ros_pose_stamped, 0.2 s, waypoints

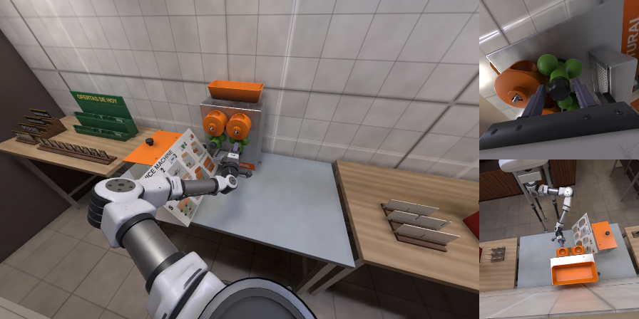R 870 195 228, 99 10 2, 1 12 -99, 53. Base. Camera 252 20 715, 74 19 -65, 24 -97 0
pose: {position: {x: 0.8698, y: 0.1947, z: 0.2279}, orientation: {x: -0.491, y: 0.497, z: -0.448, w: 0.558}}
gripper: {position: 0.0525}
base: {forward: 0.0000, left: 0.0000, turn_left: 0.000}

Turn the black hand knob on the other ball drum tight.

pose: {position: {x: 0.8693, y: 0.1954, z: 0.2275}, orientation: {x: -0.492, y: 0.498, z: -0.446, w: 0.558}}
base: {forward: -0.0002, left: 0.0001, turn_left: 0.001}
